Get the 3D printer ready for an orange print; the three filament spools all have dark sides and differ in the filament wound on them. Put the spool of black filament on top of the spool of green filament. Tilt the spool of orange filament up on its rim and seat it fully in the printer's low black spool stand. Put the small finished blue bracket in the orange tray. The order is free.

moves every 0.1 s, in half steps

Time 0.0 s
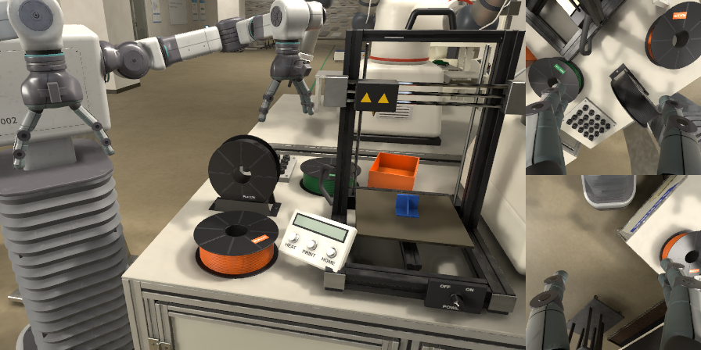C523 R409557415500600500584500554126t500425646i512574647m488574647e316513392 L515558497500600500416500446126t500575645i512426647m488426647e474513581

R496498501 L496496503t500499500i500501500m500501500
L495498505500496502500t500494500i500506500m500506500
L493500505499490506500t500488500i500512500m500512500
L490504510498480514500t500489500i500511500m500511500
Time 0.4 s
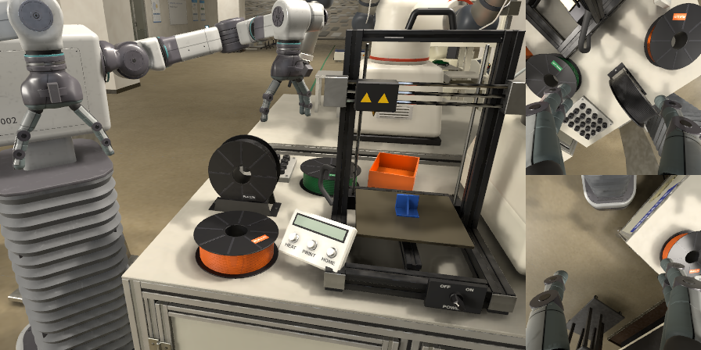C523 R409557415500600500584500554126t500425646i512574647m488574647e316513392 L515558498496600500419497441114t500566646i512435647m488435647e474513581

L486508515497470521500t500491500i500511500m500511500
L485512519498462527500t500493500i500504500m500504500e497504507
L481514521497456531500i500504500m500504500e490480512
R496496501 L482512523498452533500t500502500i500503500m500503500e488480514
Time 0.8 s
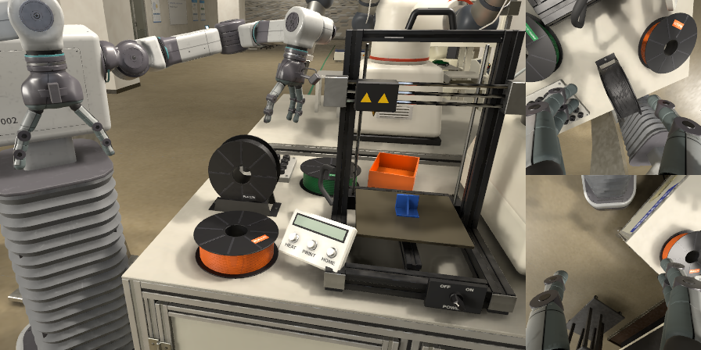C523 R409557415500600500584500554126t500425646i512574647m488574647e316513392 L512562501476597493443480420098t500558646i512442647m488442647e473514583

L480514524498452533500t500491502i500512501m500512501e489490516
L480516526498452533500t500499500i500501500m500501500e485486519
L480516524498454533500t500492500i500505500m500505500e483480519
L480518524498454533500t500503498i500495499m500495499
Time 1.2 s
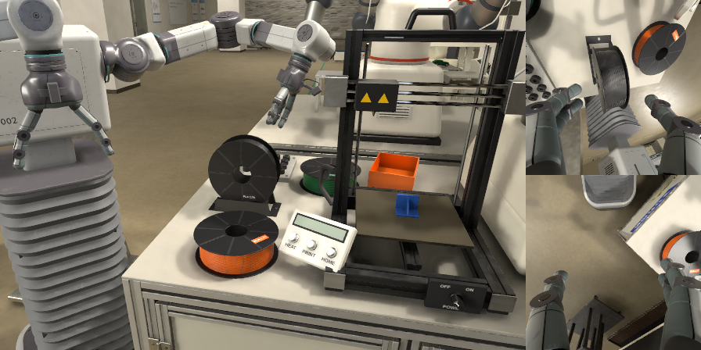C523 R409557415500600500584500554126t500425646i512574647m488574647e316513392 L507565506457588479482469407088t500553647i512448647m488448647e469509588

L481516521497454531500t500503499
L480516524498452533500
L480516524498452533500
L480516524498454533500
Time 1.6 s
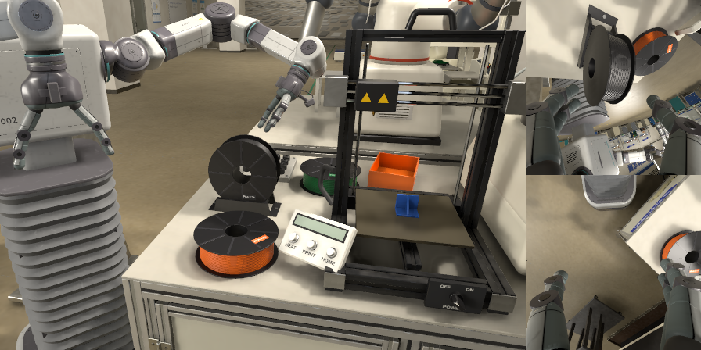C523 R409557415500600500584500554126t500425646i512574647m488574647e316513392 L504569511448575459525468409096t500557646i512444647m488444647e463503593

L478516524498454533500
L478518526498452533500
L478518528498454533500
L476518528498456533500
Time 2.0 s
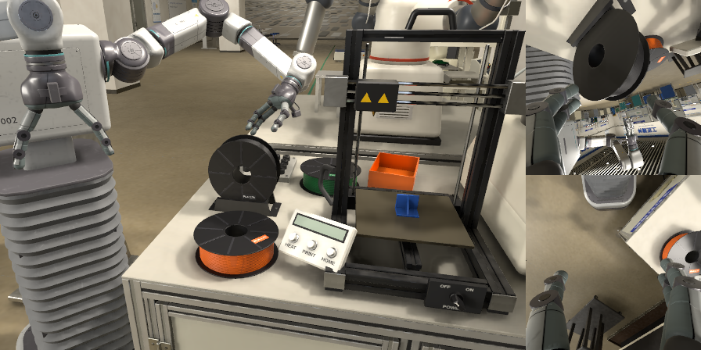C523 R409557415500600500584500554126t500425646i512574647m488574647e316513392 L499574516449560439562478425096t500557646i512444646m488444646e457499598

L474520529498456535500
L473524529498454537500
L468526528499456539500
L462530525499458541500
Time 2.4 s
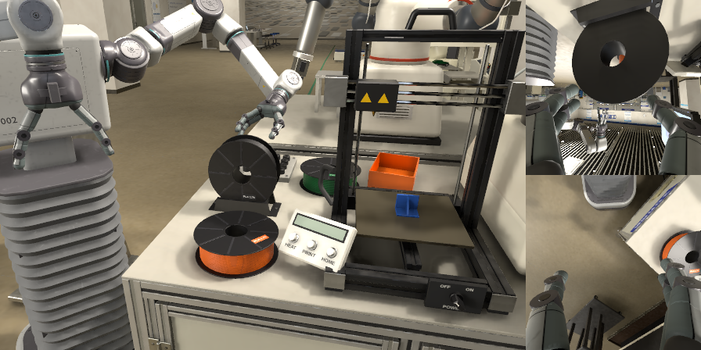C523 R409557415500600500584500554126t500425646i512574647m488574647e316513392 L494579521457545422588499452096t500557646i512444646m488444646e450496602

L457536522501462540500
L454540514501464542500
L450540506500464545500
L448542503499466543500
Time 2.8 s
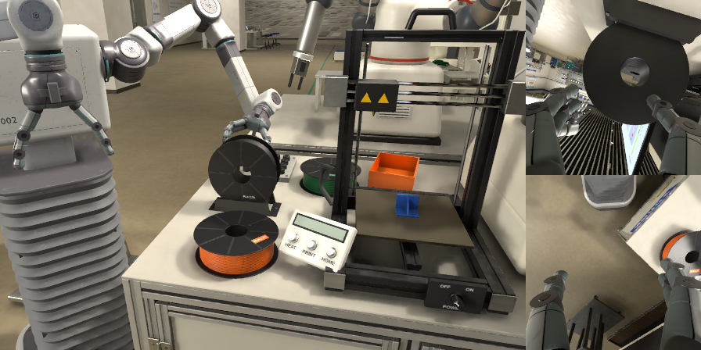C523 R409557415500600500584500554126t500425646i512574647m488574647e316513392 L484589524468533411593530478096t500557646i512444646m488444646e448496604

L449538501501472538500
L459528497499478533500
L473518497499486520500
L484510499500492510500
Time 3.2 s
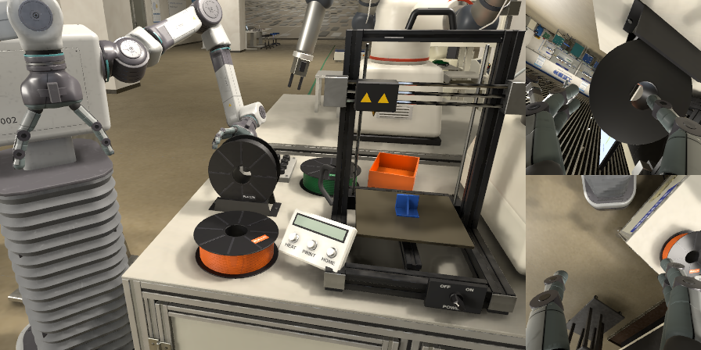C523 R409557415500600500584500554126t500425646i512574647m488574647e316513392 L477595523476526407587549491096t500557646i512444646m488444646e448498605

L492502499
hold
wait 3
L496496501
L494494501
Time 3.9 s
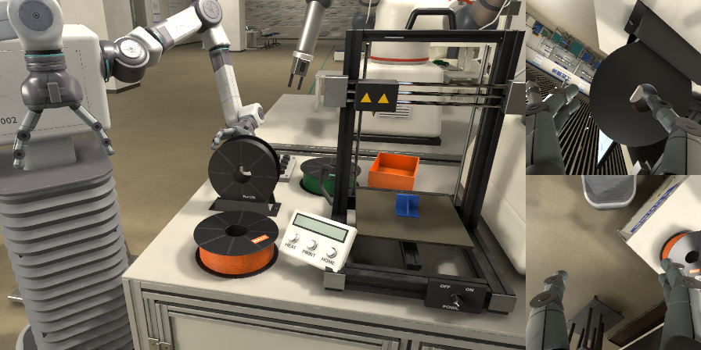C523 R409557415500600500584500554126t500425646i512574647m488574647e316513392 L476595523476526406586550492096t500557646i512444646m488444646e448498605

hold
hold
L498496500
L497496494
L498496488
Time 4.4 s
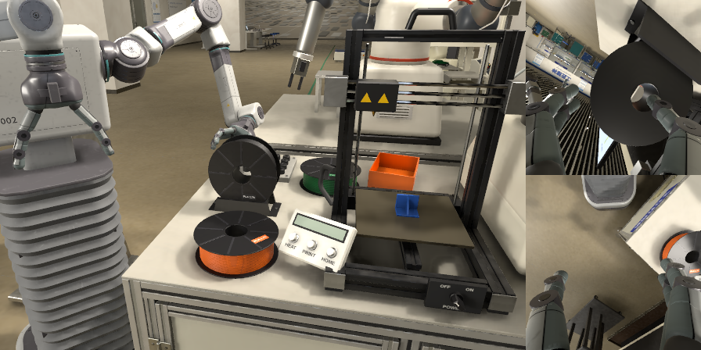C523 R409557415500600500584500554126t500425646i512574647m488574647e316513392 L476595522476526406587550492096t500557646i512444646m488444646e448497605

L496496476
L492496465
L489496457500500502500
L488496453t500495500i500503500m500503500
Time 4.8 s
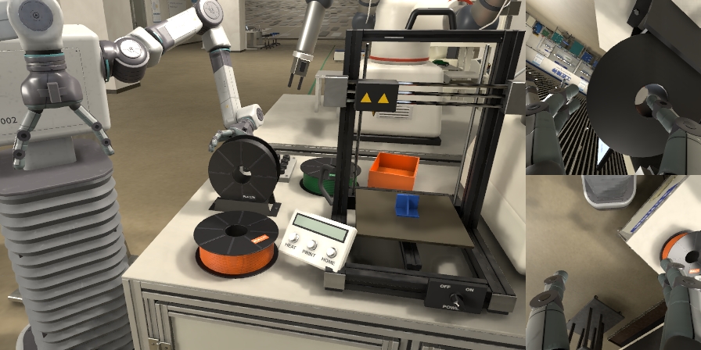C523 R409557415500600500584500554126t500425646i512574647m488574647e316513392 L475594515476526406586550492096t500557646i512444646m488444646e449499605

L488498455t500489500i500509500m500509500
L488498464t500487500i500512500m500512500
L492496475t500492500i500512500m500512500
L496496487t500496500i500505500m500505500
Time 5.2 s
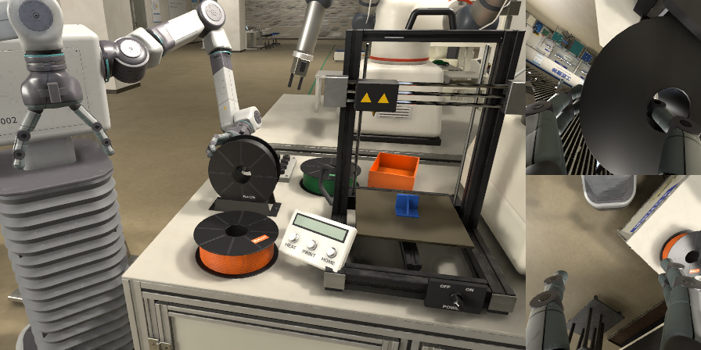C523 R409557415500600500584500554126t500425646i512574647m488574647e316513392 L473594507476526407586550492073t500545646i512455646m488454646e451501604

L495496495t500497500i500505500m500500501
Lt500505500i500503500m500503500
R498498500 Lt500496500i500509500m500510500
Lt500484498i500518498m500519498
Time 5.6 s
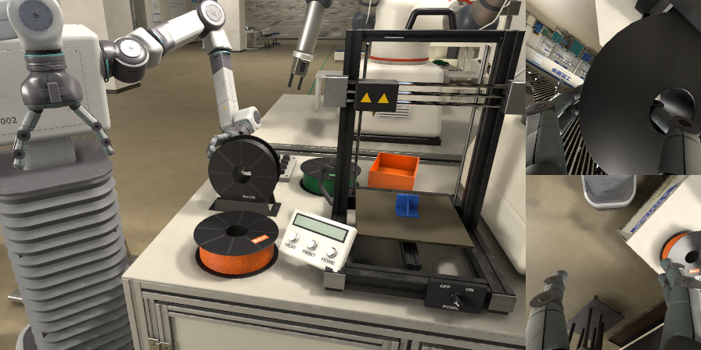C523 R409557415500600500584500554126t500425646i512574647m488574647e316513392 L473594506476526407586550492073t500546646i512457646m488455647e451501604

Lt500474495i500524496m500524496
hold
Lt500471493i500528495m500529495
hold
hold
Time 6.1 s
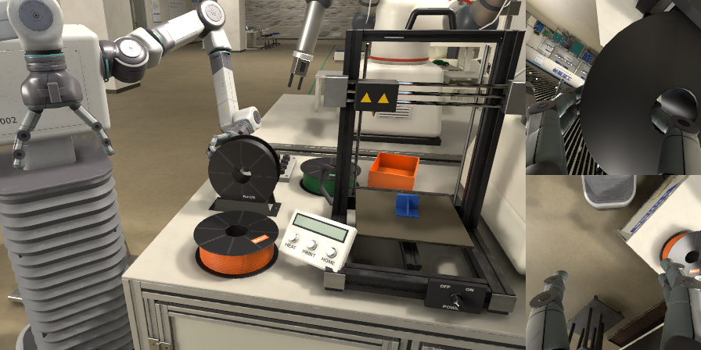C523 R409557415500600500584500554126t500425646i512574647m488574647e316513392 L473594506475526407586550491065t500542645i512460646m488458647e451501604

L500490502
L502480502
L502464502502500498500
L505450505503502493500i500525495m500525495
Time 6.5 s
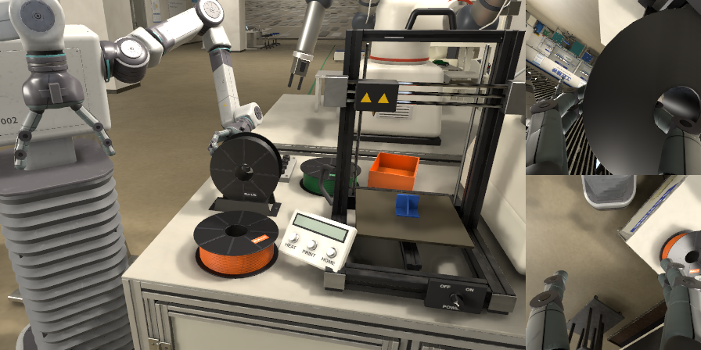C523 R410557415500600500584500554126t500425646i512574647m488574647e316513392 L474590506475527407586551492065t500544645i512463647m488461647e449499605

L515450514508504486500
L527454526517506479500
L540468534524510472500
L551480538529514467500
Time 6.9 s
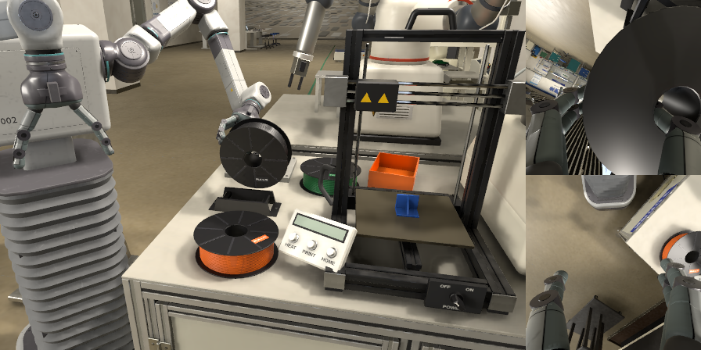C523 R409557415500600500584500554126t500425646i512574647m488574647e316513392 L481583512474544414592539492065t500544645i512463647m488461647e444489603

L558490541533514466500
L558494541533514466500
L555496539533514468500
L556494541533512468500
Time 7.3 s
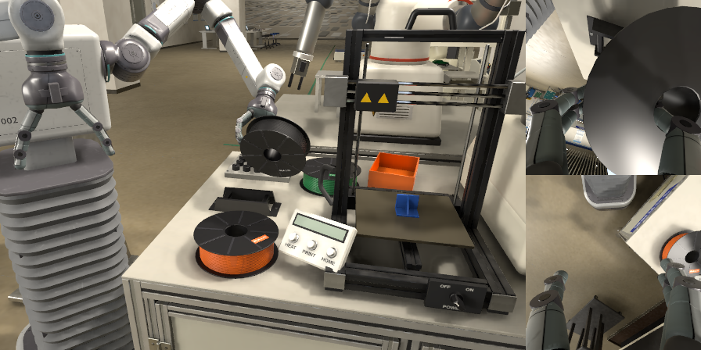C523 R409557415500600500584500554126t500425646i512574647m488574647e316513392 L495585521478569431597521489065t500544645i512463647m488461647e444481597

L556496541533514466500
L555498539535514466500
L557500537533514468500
L559500539533516468500
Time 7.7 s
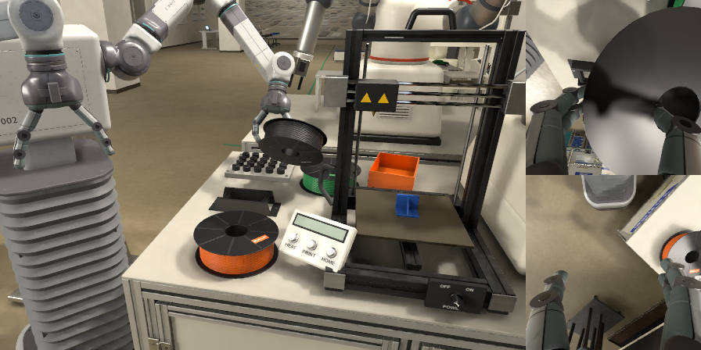C523 R409557415500600500584500554126t500425646i512574647m488574647e316513392 L506586529487586451598505483065t500544645i512462647m488461647e447474588

L557502539533518468500
L560506541535518470500
L562508540535518470500
L561510538534520472500
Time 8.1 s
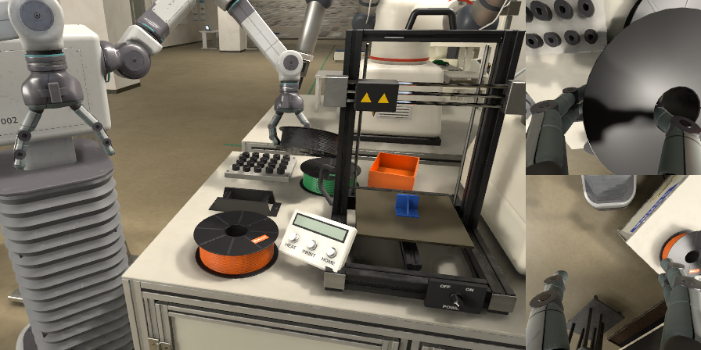C523 R409557415500600500584500554126t500425646i512574647m488574647e316513392 L522591539502598481594492466065t500544645i512462647m488461647e452470577

L564514540534522472500e536500439
L561518538532524474500e538508439
L561520536532524476500
L556522533529522479500
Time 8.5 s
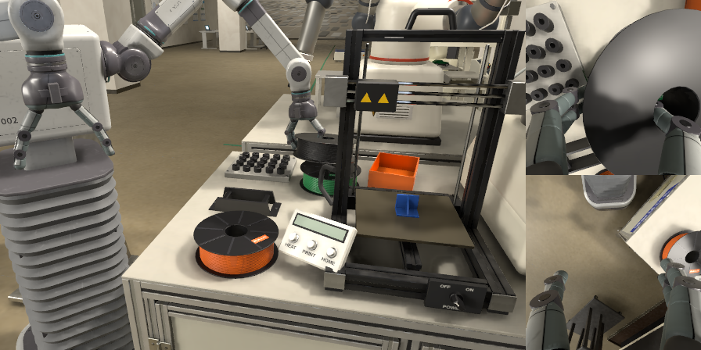C523 R409557415500600500584500554126t500425646i512574647m488574647e316513392 L535596547513599502585490449065t500544645i512462647m488461647e460472563

L547520528521516482500
L537518524514512487500
L521510517507506491500
L510502509
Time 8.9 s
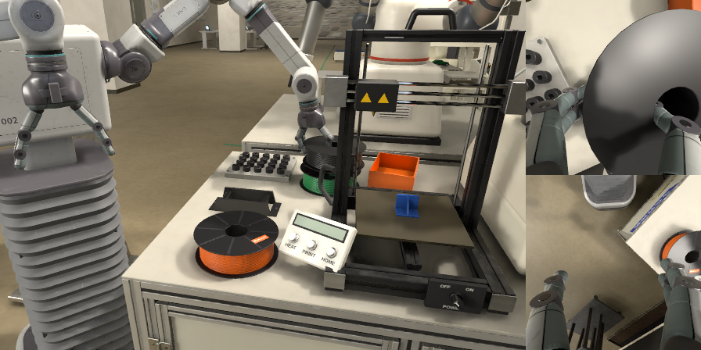C523 R409557415500600500584500554126t500425646i512574647m488574647e316513392 L545603553521597514579491439065t500544645i512462647m488461647e466477557

L501494504
hold
L496490501
hold
L496492501495500495500
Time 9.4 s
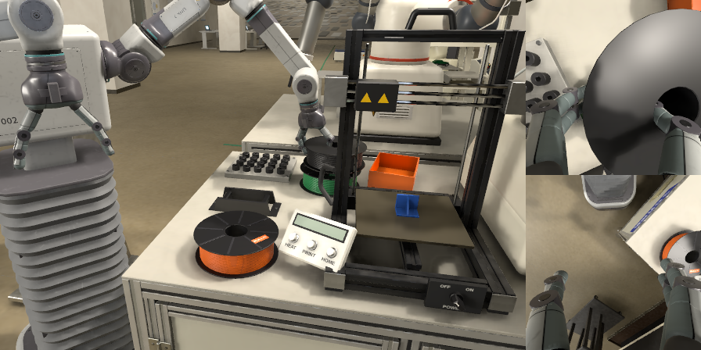C523 R409557415500600500584500554126t500425646i512574647m488574647e316513392 L545603553521597514579491440065t500544645i512462647m488461647e467477557

L496494501495500493500
L494498501496500490500
L492500501498500490500
L490500500496500490500
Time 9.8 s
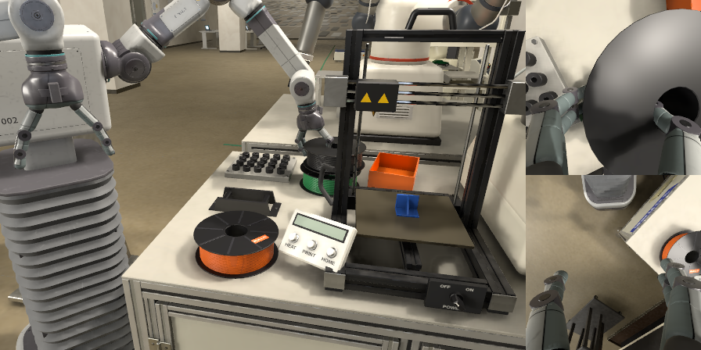C523 R409557415500600500584500554126t500425646i512574647m488574647e316513392 L544605553525596513579488439065t500544645i512462647m488461647e466477557

L492500499496500490500
L492502501497500492500
L494502501
L496500501
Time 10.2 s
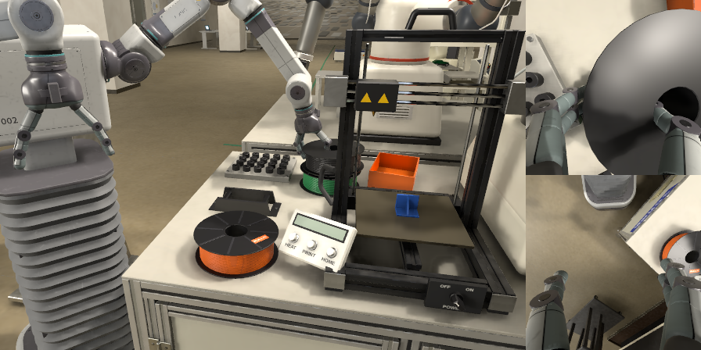C523 R409557415500600500584500554126t500425646i512574647m488574647e316513392 L544607553528595513578485440065t500544645i512462647m488461647e467478557

L498500498
L496502501
L496490501
hold
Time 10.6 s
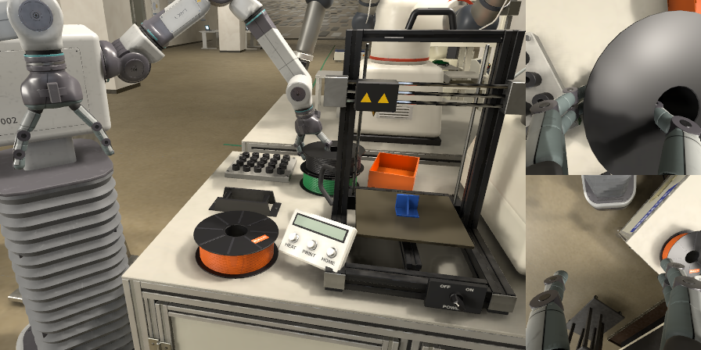C523 R409557415500600500584500554126t500425646i512574647m488574647e316513392 L544607553527595513578486440065t500544645i512463647m488461647e467478557

hold
hold
hold
hold
L496496501500500498500t500473495i500521496m500521496
